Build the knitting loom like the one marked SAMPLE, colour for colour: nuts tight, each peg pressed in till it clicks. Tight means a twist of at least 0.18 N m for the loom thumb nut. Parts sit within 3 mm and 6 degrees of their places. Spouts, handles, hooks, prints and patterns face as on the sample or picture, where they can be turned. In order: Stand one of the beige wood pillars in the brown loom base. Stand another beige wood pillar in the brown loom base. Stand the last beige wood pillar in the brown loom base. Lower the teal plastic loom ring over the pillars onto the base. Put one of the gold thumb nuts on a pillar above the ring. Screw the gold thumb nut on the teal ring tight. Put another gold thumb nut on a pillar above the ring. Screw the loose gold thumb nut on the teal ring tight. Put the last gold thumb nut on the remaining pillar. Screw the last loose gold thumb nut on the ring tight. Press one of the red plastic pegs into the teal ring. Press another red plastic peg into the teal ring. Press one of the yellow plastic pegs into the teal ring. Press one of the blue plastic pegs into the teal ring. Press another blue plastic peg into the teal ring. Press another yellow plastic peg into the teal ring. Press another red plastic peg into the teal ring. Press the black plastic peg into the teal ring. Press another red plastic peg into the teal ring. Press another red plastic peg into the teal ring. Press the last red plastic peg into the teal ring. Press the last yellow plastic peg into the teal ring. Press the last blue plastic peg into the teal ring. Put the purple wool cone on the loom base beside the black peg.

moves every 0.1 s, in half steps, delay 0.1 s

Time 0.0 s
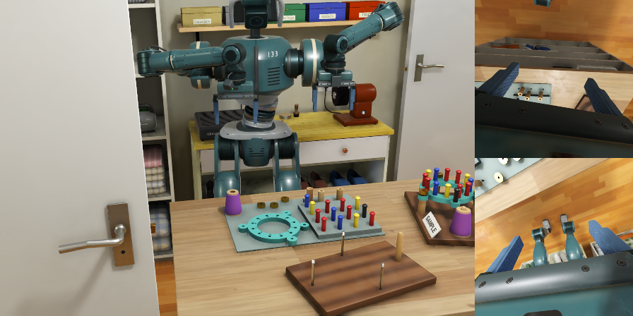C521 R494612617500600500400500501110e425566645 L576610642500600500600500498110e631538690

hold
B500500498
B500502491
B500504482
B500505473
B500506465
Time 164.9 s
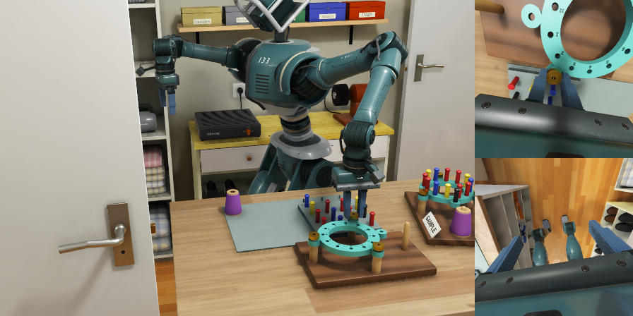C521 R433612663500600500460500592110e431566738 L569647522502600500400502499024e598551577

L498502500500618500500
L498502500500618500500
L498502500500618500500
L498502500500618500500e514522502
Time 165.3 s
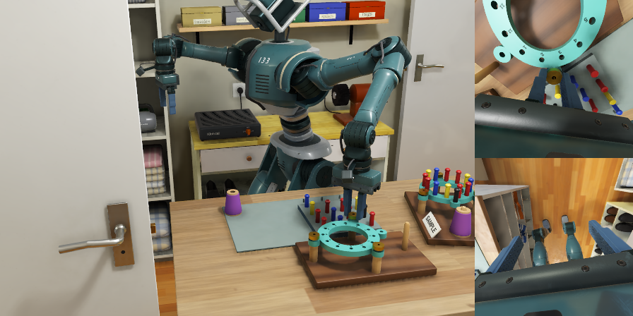C521 R433612663500600500460500592110e431566738 L569647522502600500433501575023e601554578

L498502500500618500500
L498502500500618500500
L498502500500616500500
L496502500500618500500
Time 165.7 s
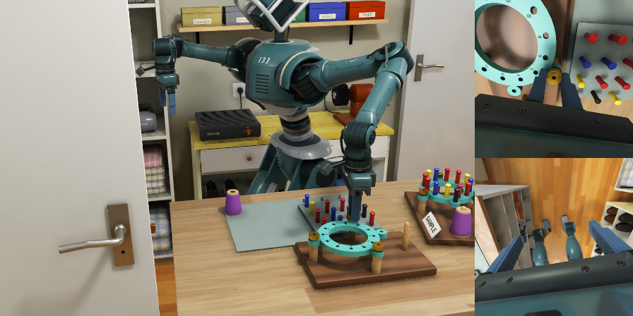C521 R433612663500600500460500592110e431566738 L569647522502600500512500599023e603558579

L496502500500620500500
L496502500500620500500e510520502
L498502502500618500500
L498502502500618500500
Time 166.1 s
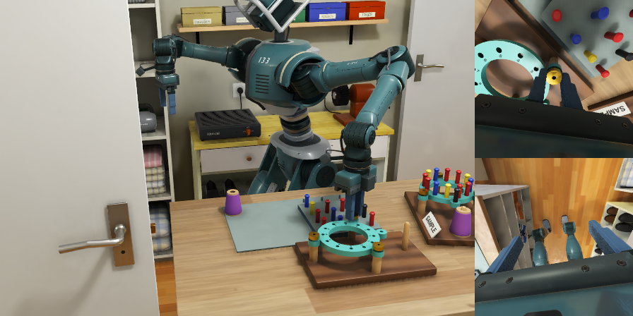C521 R433612663500600500460500592110e431566738 L569647522502600500582498557023e605560579

L498502502502618500500
L498502502502618500500
L498502502500606500500
L498502502500566500500
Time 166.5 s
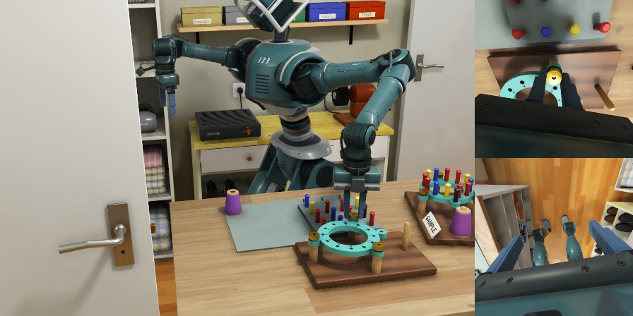C521 R433612663500600500460500592110e431566738 L568647522502600500597498477023e606563579

hold
L498502502502504500500
hold
hold
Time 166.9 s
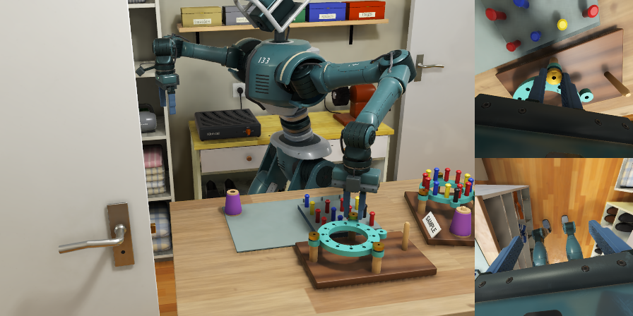C521 R433612663500600500460500592110e431566738 L568647522502600500591498458023e606563580

L498502502500498500510
L498502502500498500509
hold
hold
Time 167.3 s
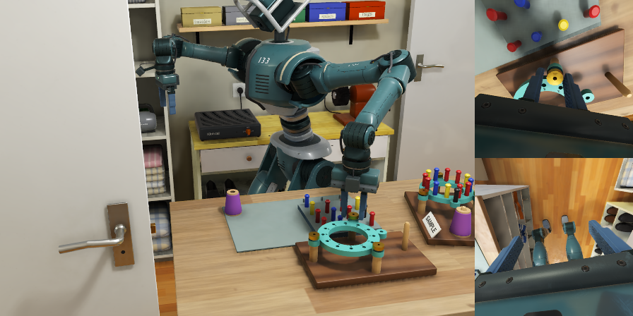C521 R433612663500600500460500592110e431566738 L568648522502600500591498458032e606563580

L502500500500490500500
L502498500500448500500e500500500
L500498500500406500500
L500498500500386500500
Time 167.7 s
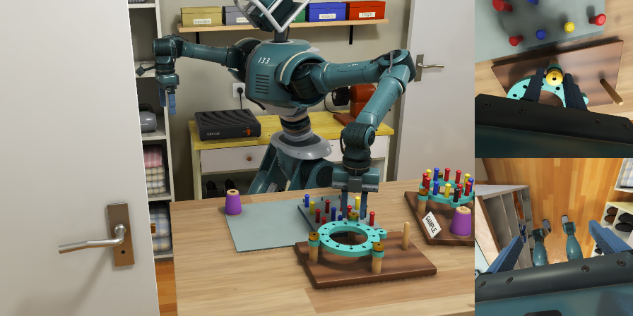C521 R433612663500600500460500592110e431566738 L568648522502600500598498481032e606563580

L500500500500382500500
L500500500500382500500e496492498
L500500500500382500500
L500500500500382500500
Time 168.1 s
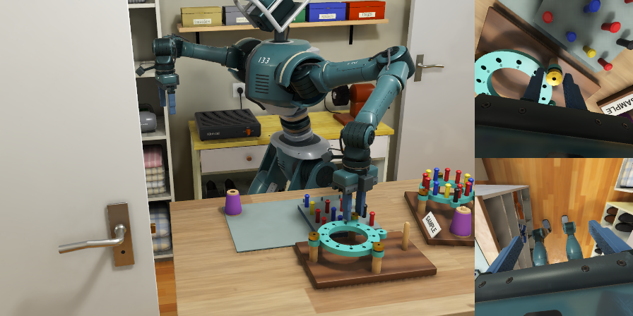C521 R433612663500600500460500592110e431566738 L568647522502600500585498552032e605561579

L500500500500382500500
L500498500500382502500e494488500
L500500500500382500500
L500500498500380500500
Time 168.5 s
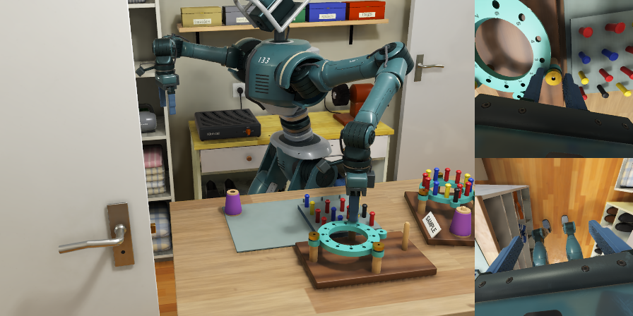C521 R433612663500600500460500592110e431566738 L568647522502600500508500600032e603558579

L500500500500384500500e492488498
L500500500500382500500
L500500500500382500500
L500500500500382500500
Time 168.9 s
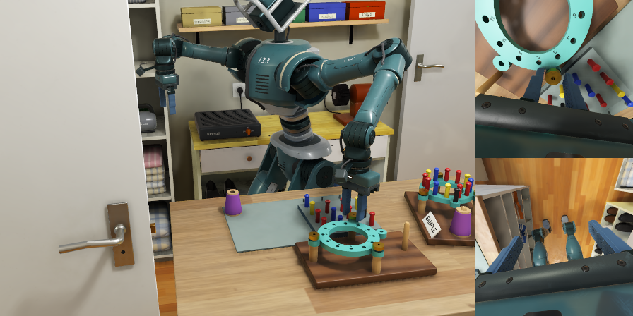C521 R433612663500600500460500592110e431566738 L568647522502600501430501572032e601555578

L500500500500382500500e490486498
L500500500500382500500
L500500500500382500500
L500500500500384500500
